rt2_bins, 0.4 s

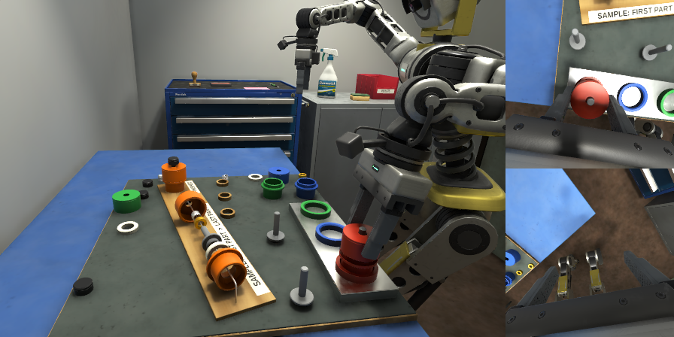R 391 -157 1044, 0 0 -100, 0 -100 0, 110. L 182 495 910, 22 10 -97, 38 -92 0, 55. Base. Camera 218 941 1170, 28 -89 -35, -95 -30 3

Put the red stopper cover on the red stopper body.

0 128 128 128 128 128 128 0 128 128 123 128 128 128 150 128 128 128
